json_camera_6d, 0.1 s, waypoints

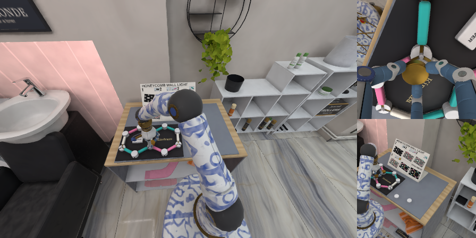R -175 152 778, 1 68 73, -11 -73 67, 34, tips 0 -26 145, 20 12 146, -22 14 145. Base. Head -4 47. Camera 749, 0 -68 -73
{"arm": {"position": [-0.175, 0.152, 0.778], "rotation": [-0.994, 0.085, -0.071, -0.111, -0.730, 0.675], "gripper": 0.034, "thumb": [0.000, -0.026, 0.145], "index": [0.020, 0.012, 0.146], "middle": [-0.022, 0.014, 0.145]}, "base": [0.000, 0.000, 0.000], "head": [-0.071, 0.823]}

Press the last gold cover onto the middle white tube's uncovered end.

{"arm": {"position": [-0.193, 0.160, 0.789], "rotation": [-0.997, 0.054, -0.054, -0.076, -0.732, 0.677], "gripper": 0.019, "thumb": [0.000, 0.007, 0.126], "index": [-0.019, -0.013, 0.112], "middle": [0.017, -0.011, 0.112]}, "base": [-0.001, 0.000, 0.000], "head": [-0.073, 0.823]}
